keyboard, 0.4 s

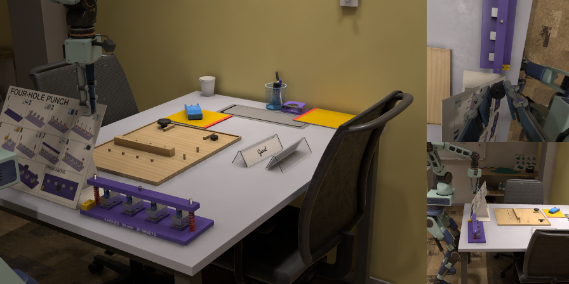R -335 466 1580, -1 100 0, -22 0 -98, 25. Base. Camera 762, -1 34 94, 100 2 0

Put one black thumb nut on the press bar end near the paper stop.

> f111 x10
